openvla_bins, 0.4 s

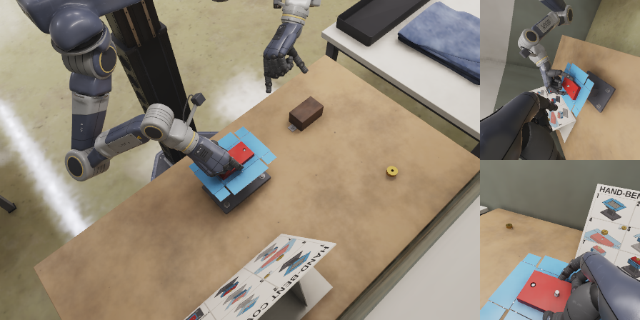R -22 0 1004, 43 16 89, 67 60 -43, 33, tips 17 13 124, 15 77 125, 6 45 63, -10 43 56, -22 42 51. L 122 -213 966, 35 80 48, 84 -50 22, 71, tips 15 12 123, 16 -105 124, 6 -44 76, -10 -40 67, -22 -39 62. Base. Camera 1005, -7 -51 -86

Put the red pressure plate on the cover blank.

129 127 129 128 128 128 84 127 99 135 125 156 136 128 128 128 128 128 128 128 128 128 159 148 133 124 91 97 131 128 115 129 128 140 129 128 128 127 128 128 128 128 128 127 128 128 128
